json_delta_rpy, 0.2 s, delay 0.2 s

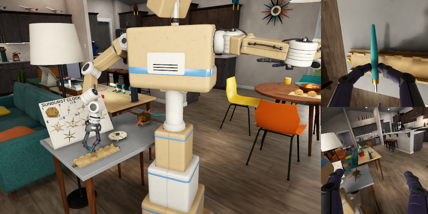R 233 -452 494, 54 83 -14, 79 -56 -27, 126, tips 0 -74 146, 0 74 147. L -251 408 60, -25 11 -96, 91 -30 -27, 8, tips 0 13 145, 0 -11 146. Base. Camera -1069 -385 637, 87 38 -31, 40 -92 -2

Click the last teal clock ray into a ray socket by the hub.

{"right": {"position": {"x": 0.3, "y": 0.1, "z": 0.0}}, "left": {"position": {"x": 54.0, "y": 5.2, "z": 2.9}, "rotation": {"roll": 5.3, "pitch": -3.1, "yaw": 6.8}, "grip": 0.00}}
